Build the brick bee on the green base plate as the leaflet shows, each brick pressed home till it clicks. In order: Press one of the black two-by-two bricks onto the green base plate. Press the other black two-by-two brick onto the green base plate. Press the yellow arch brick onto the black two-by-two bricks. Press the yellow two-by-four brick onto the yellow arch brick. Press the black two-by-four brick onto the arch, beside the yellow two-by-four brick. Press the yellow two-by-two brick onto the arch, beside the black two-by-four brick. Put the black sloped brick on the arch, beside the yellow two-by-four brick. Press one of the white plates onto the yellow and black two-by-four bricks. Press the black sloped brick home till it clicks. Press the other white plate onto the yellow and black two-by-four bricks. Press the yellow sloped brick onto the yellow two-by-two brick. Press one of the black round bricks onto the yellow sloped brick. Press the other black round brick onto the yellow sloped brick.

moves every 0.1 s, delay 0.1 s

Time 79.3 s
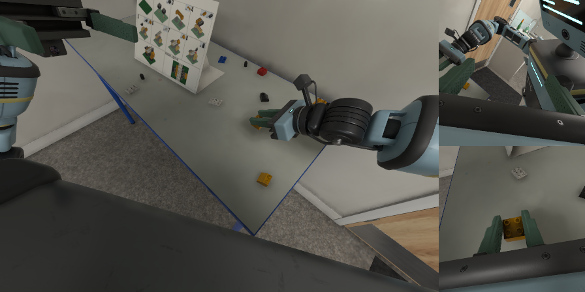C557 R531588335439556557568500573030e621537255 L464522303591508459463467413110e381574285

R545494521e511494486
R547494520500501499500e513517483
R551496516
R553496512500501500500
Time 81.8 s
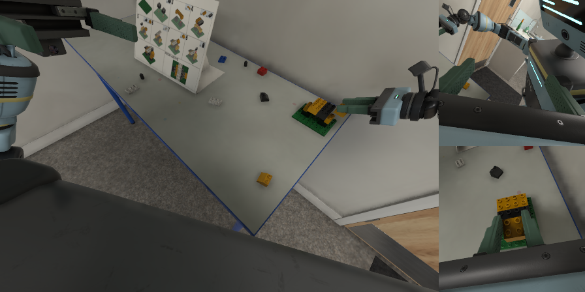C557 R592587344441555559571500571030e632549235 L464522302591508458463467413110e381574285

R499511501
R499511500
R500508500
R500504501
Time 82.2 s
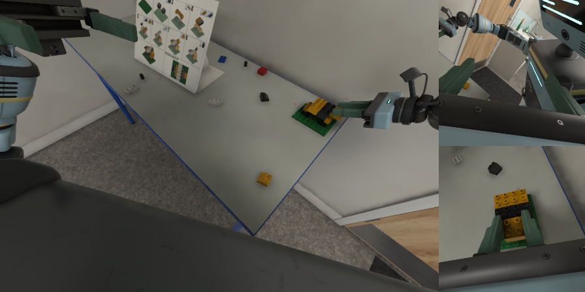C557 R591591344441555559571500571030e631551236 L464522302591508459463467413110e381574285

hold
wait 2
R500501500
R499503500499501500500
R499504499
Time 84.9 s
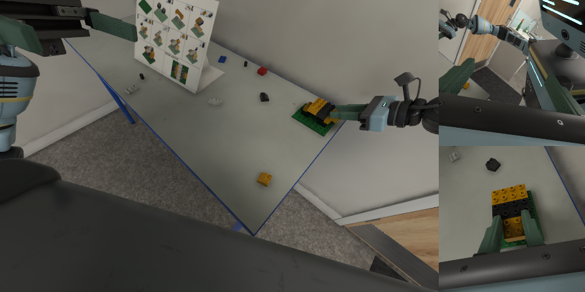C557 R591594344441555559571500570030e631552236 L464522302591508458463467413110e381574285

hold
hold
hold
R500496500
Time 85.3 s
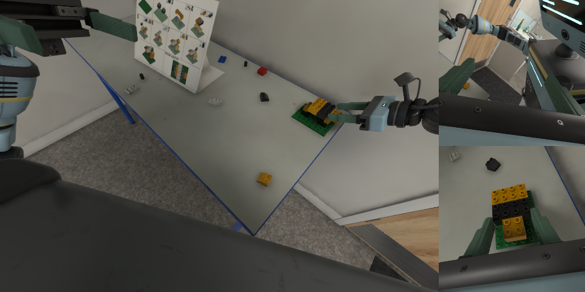C557 R591594344441555559571500570057e631552236 L464522302591508459463467413110e381574285

R500486500
R499475498
R498465494500502500500
R497460488500503500500
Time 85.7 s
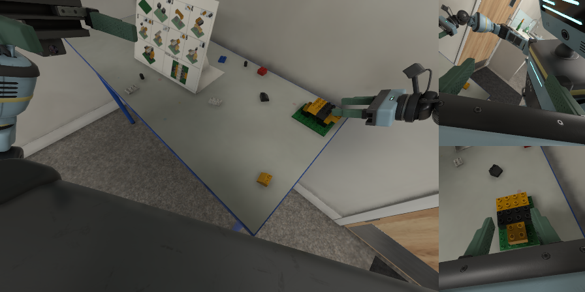C557 R591584343442555560572500569057e633547234 L464522302591508458463467413110e381574285

R495459482500505500500
R493466476499508500500
R492480470499511499500
R492499468499513499500
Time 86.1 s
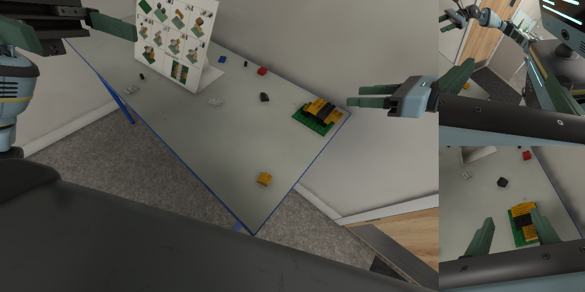C557 R588571333450556566580500561057e637539223 L464522302591508458463467413110e381574285

R493516471499514500500e507492471
R494527476499513501500e504495480
R494532480499512500500e503502485
R495533482499511500500
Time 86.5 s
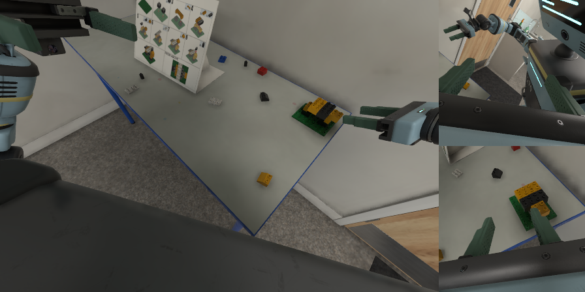C557 R585580322464557573590500544057e639537213 L464521302591508458463467413110e381574285

R497528485500509500500
R498522490500507500500
R499512495
R500504498
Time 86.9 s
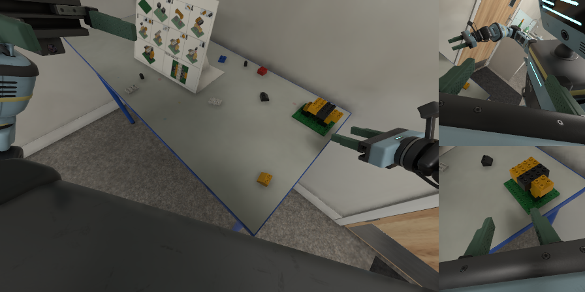C557 R584590317471558577594501535057e639541211 L464521302591508459463467413110e381574285

R501500500
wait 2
B500501500
B501504500
B501507500
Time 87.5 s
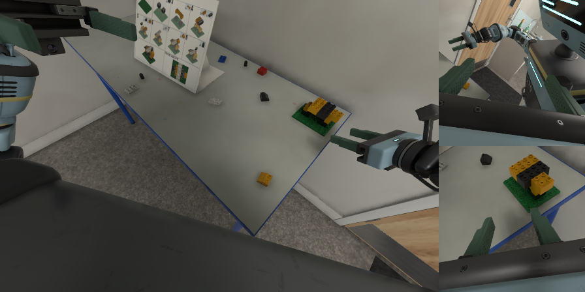C557 R584590317471558577594501535057e639541211 L464521302591508459463467413110e380574286

B501511500
B502514500
B502516500
B502519500
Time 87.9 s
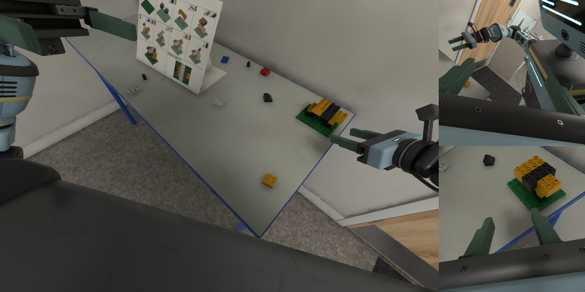C557 R584589317471557577594501535057e638541211 L464521302591508459463467413110e380574286

B503522500
B503525500
B504527501
B504529501
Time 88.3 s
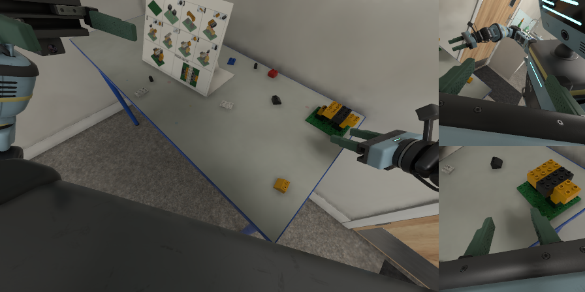C557 R584590317471558577594501535057e639541211 L464521302591508459463467413110e381574285

R500500500500501500500 B504531500
B504533500
B505534500
B505536500
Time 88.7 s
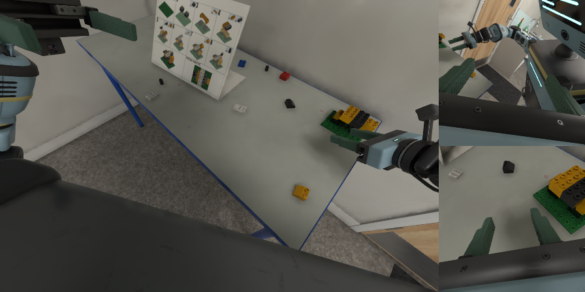C557 R584589317472557577594501534057e638541212 L464521302591508459463467413110e379574286

B505538500
B505539501
B505539501
B505539500
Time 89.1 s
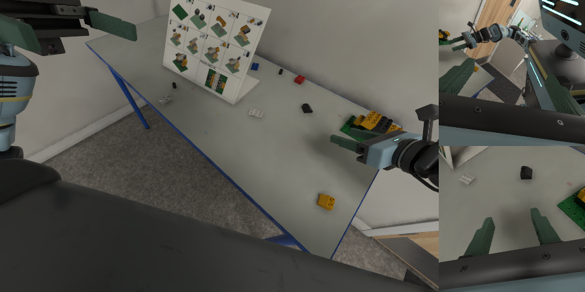C557 R584589317472558577594500534057e637541212 L464521302591508459463467413110e379574286

B505540500
B505540500
B505540501
B505539501
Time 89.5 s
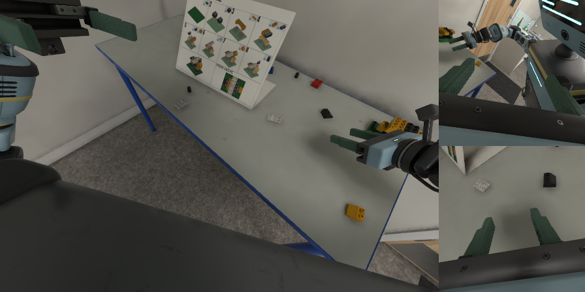C557 R584589317472558577594500534057e637541212 L464521302591508459463467413110e379574286

B505538500
B505537500
B505537500
B505535501
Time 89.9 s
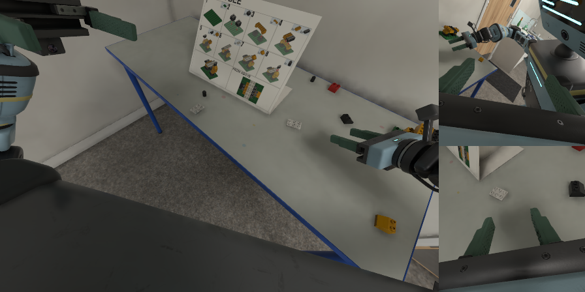C557 R584590317472558577594501534057e637541212 L464521302591508459463467413110e379574286

B504533500
B504531500
B504529500
B504527501
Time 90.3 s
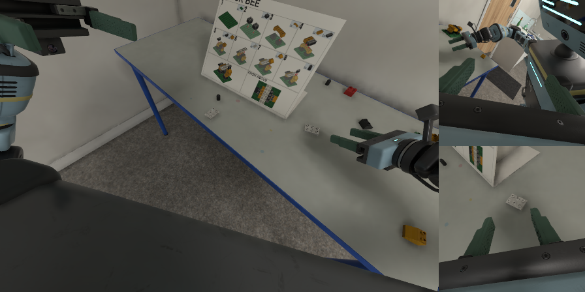C557 R584589317472558577594500534057e638541212 L464521302591508459463467413110e379574286

B503525500
B503522500
B502519500
B502516500
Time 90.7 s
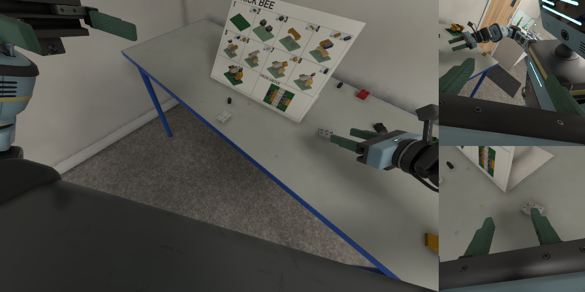C557 R584589317472558577594500534057e639541211 L464521302591508458463467413110e380574286

B502514500
B501511500
B501508500
hold
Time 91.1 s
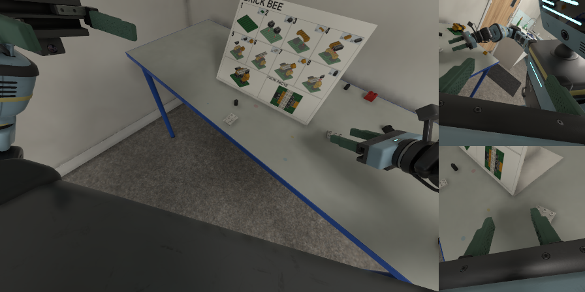C557 R584589317472558577594500534057e639541211 L464521302591508458463467413110e381574285

B500502500
hold
hold
hold
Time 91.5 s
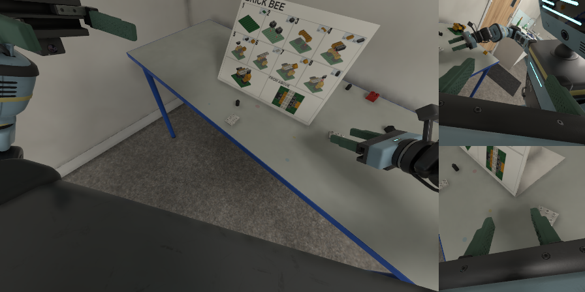C557 R584590317472558577594501534057e639541211 L464521302591508459463467413110e381574285

hold
R505500502500505500500
R509500503499509500500
R512501504498513501500
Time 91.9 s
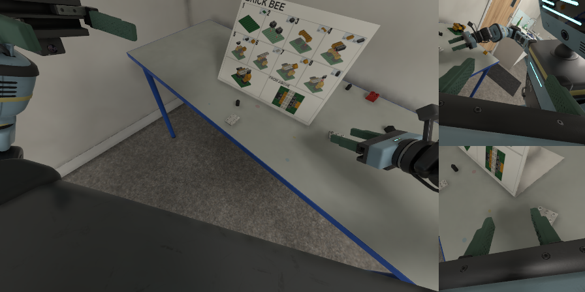C557 R586590318476558578596501529057e639542211 L464521302591508459463467413110e381574285

R514500506498516501500
R516500506498517501500
R517499506498518500500
R517500505498519500500
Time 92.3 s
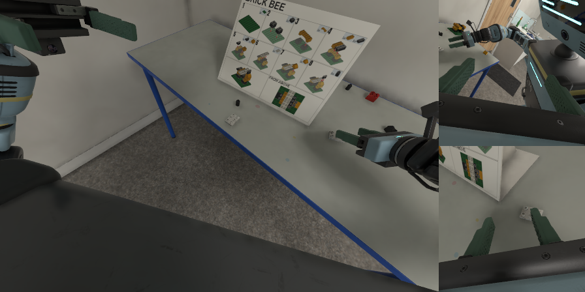C557 R592590320493560580600503507057e639544214 L464521302591508459463467413110e381574285

R517500505498518501500
R517501505498518501500e496500516
R517501505498518500500
R517500505498518500500
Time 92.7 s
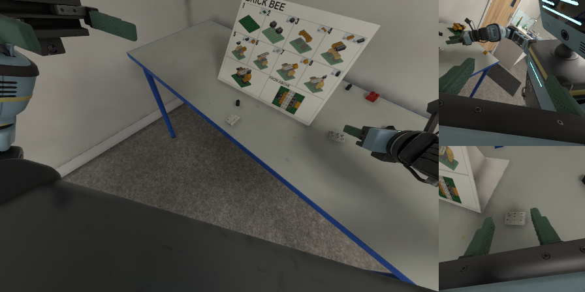C557 R599590322514563577598503479057e637545220 L464521302591508459463467413110e381574285

R517500504497518501500
R517500504497518501500
R517500504498518500500
R517501504498518500500
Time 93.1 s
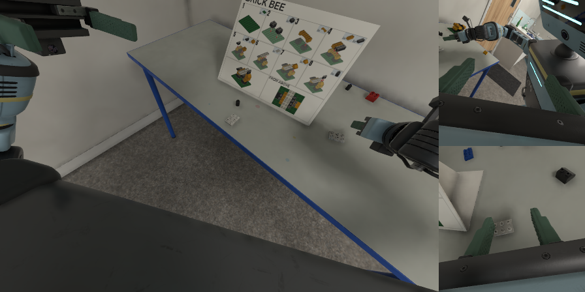C557 R607590324533566568589503454057e635546227 L464521302591508459463467413110e381574285

R518501504498518501500e493499519
R519500504498519501500
R519500504498518501500
R520500505498518501500
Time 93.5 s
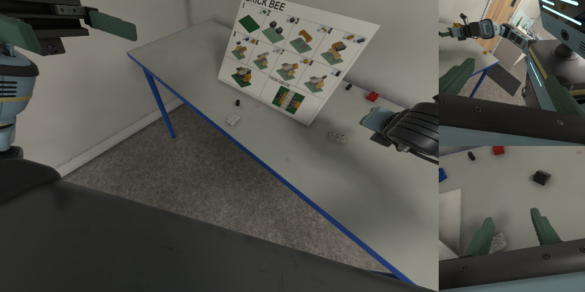C557 R615590326549568554573502432057e632546235 L464521302591508458463467413110e381574285

R522500505498518501500
R523500506498518501500
R524500507498518501500
R526500508499518502500
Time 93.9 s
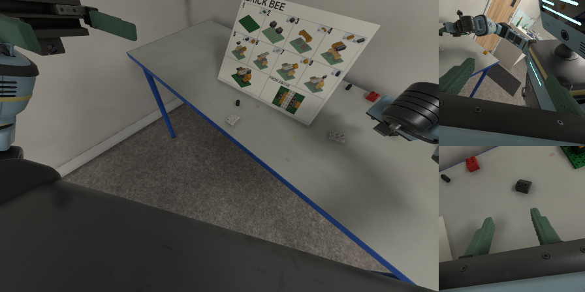C557 R624590328560571537552501415057e629546242 L464521302591508459463467413110e381574285

R528500508499518502500
R530500508499518502500e489497518
R531501509499518502500e487497520
R529504509500517501500e485500521
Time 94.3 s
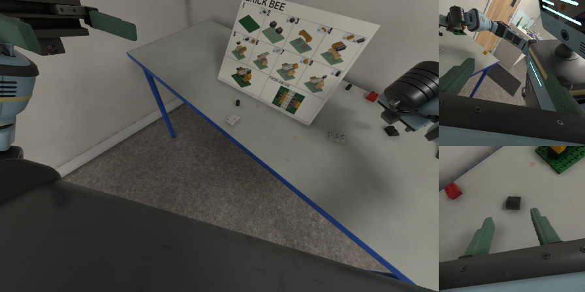C557 R637590332566573519527500404057e624546250 L464521302591508459463467413110e381574286

R526508508500515501500
R518513506500510501500
R510516503500505500500
R504511501500502500500
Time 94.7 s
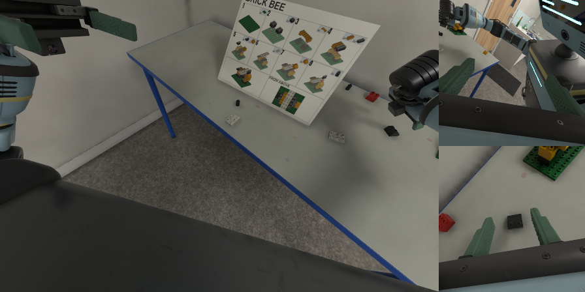C557 R646595335567574506508500400057e618548256 L464521302591508459463467413110e381574285

hold
R500500500
hold
R500502500
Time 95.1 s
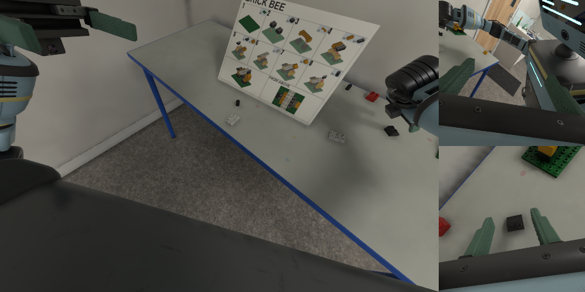C557 R647597335567574505507500400057e618548256 L464521302591508459463467413110e381574285

R500511500
R500520501
R501523501
R501519500
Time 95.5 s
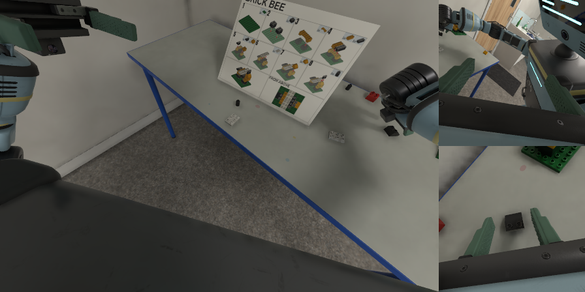C557 R647603336567574505507500400057e617551257 L464521302591508459463467413110e381574285

R500510500
hold
hold
hold
R500500500500500499460
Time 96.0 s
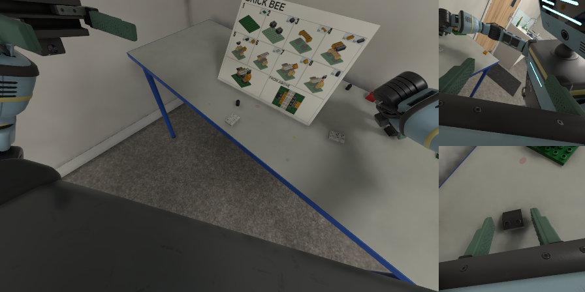C557 R647606336567574505507500400057e616553257 L464521302591508458463467413110e381574285

R501500500500500499460
R500500500500500500460
R500500500500500501460
hold
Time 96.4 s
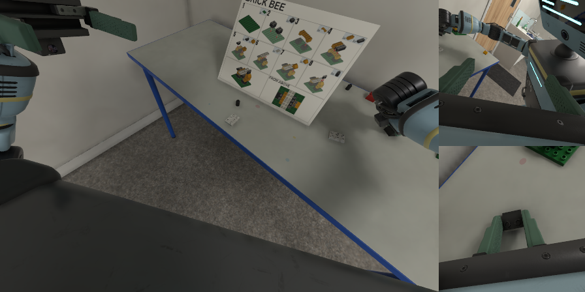C557 R647606336567574505507500400030e616553257 L464521302591508459463467413110e381574285

hold
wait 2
R500486500
R499471499
R496460497500497499500
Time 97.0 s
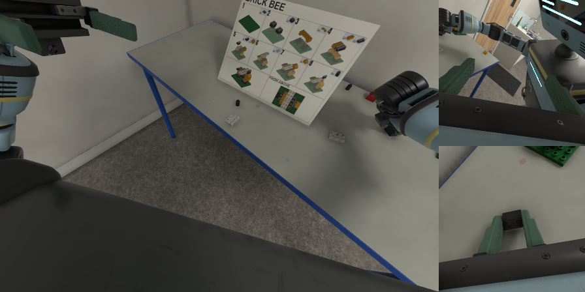C557 R647602336567574505507500400030e618550256 L464521302591508459463467413110e381574285

R492459494500493499500
R486468491500487498500
R482480488500483498500
R480488486501481498500
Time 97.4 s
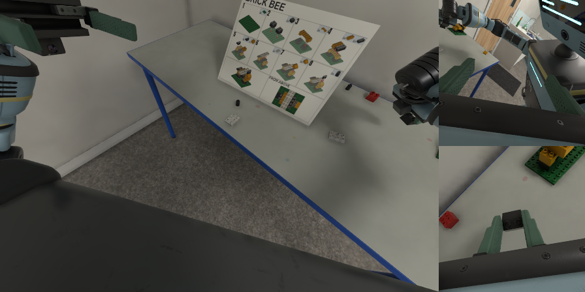C557 R643587332567573515521500402030e625545248 L464521302591508458463467413110e381574285

R480489486501481498500
R481490488501481498500
R482491490501481499500e514493473
R483492491501481499500e513492473
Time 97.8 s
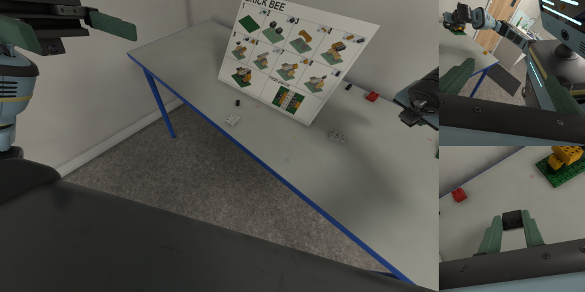C557 R634582327562570535548501412030e632543236 L464521302591508458463467413110e381574285

R484492491501481499500
R485493492502481499500
R486493493502481499500
R487494494502481499500
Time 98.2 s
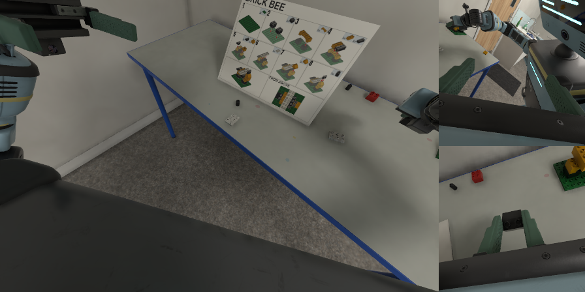C557 R627579323551568553571502429030e636541225 L464521302591508458463467413110e381574285

R487494494502480499500
R487494494502480499500
R488494494502481499500
R488494494502481499500
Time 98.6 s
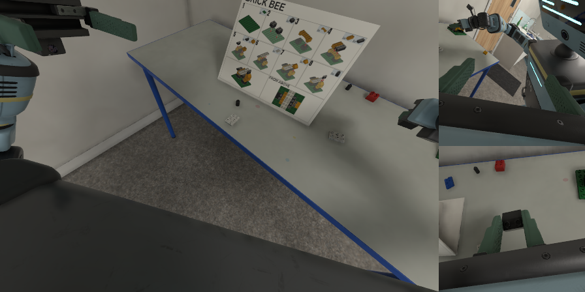C557 R622576320535565567588502453030e639540214 L464521302591508458463467413110e381574285

R488495494503481499500
R488495494503481500500
R488495494502481500500
R488494494502481499500
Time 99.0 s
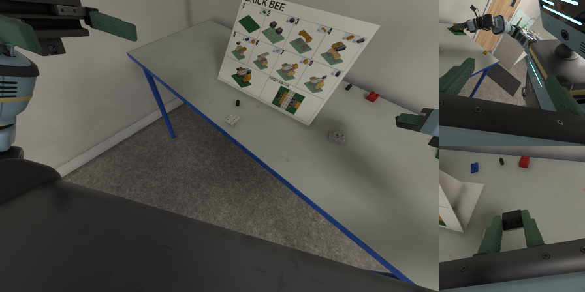C557 R616574318515562577598502479030e640539204 L464521302591508459463467413110e381574285

R487495493502481499500
R487495493502480499500
R488495493502480499500
R488495493502482500500
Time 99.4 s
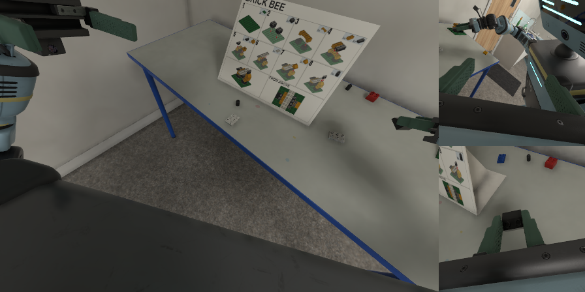C557 R611572315493560580600501508030e640538197 L464521302591508459463467413110e381574285

R489495493502483500500
R491496494502486499500
R493497496502489499500
R496499498
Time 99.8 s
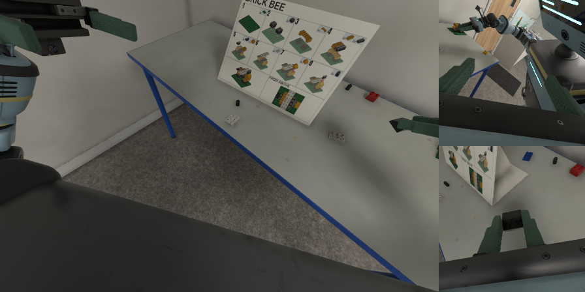C557 R607570312476558578595500530030e640538194 L464521302591508459463467413110e381574285

R499500499500498500500
hold
R500500500
hold
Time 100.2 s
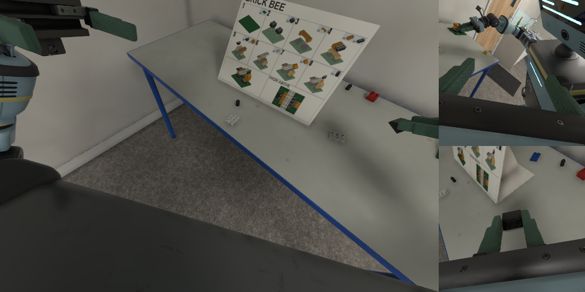C557 R606570311473557577594499533030e640538194 L464521302591508459463467413110e381574285

B501497500
B503492500
B505487500
B507481500
B509477499
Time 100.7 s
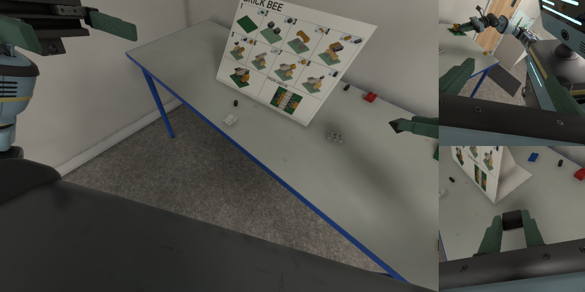C557 R606569311473557577594499533030e640538194 L464521302591508458463467413110e381574286

B510473499
B512469499
B513466500
B513464500
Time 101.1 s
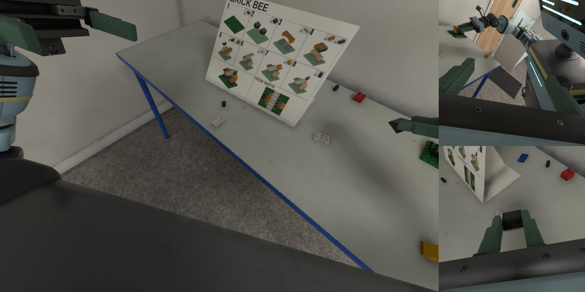C557 R606569312473557577594499533030e642538195 L464521302591508458463467413110e383574286

B513464499
B514464499
B514464499
B513465500
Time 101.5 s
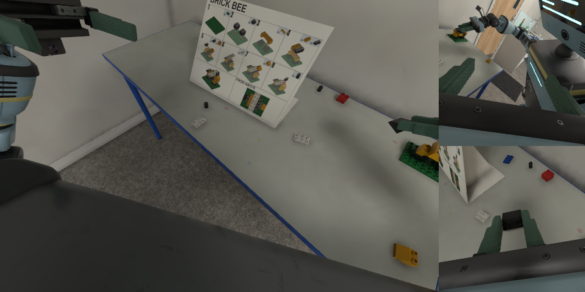C557 R606569312473557577594499533030e642538194 L464521302591508459463467413110e383574286

B512468500
B511471500
B510475499
B508479499
